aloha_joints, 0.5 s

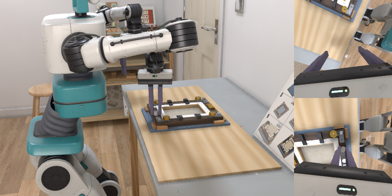R joints 102 24 -107 122 -87 73 25, 325 -57 835, 1 1 -100, -95 31 0, 19. L joints 98 63 -81 136 -76 98 12, 305 228 937, 1 0 -100, -89 -46 0, 128. Torso joints 296. Base. Camera 18 -1316 1350, 20 92 -33, 98 -22 -3
[1.716, 1.099, -1.419, 2.371, -1.324, 1.715, 0.205, 1.00, 1.785, 0.411, -1.872, 2.130, -1.520, 1.280, 0.429, 0.15, 0.296, 0.000, 0.000, 0.000]

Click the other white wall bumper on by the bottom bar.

[1.718, 1.099, -1.417, 2.371, -1.322, 1.716, 0.206, 1.00, 1.808, 0.413, -1.877, 2.137, -1.497, 1.275, 0.425, 0.00, 0.296, 0.000, 0.000, 0.000]
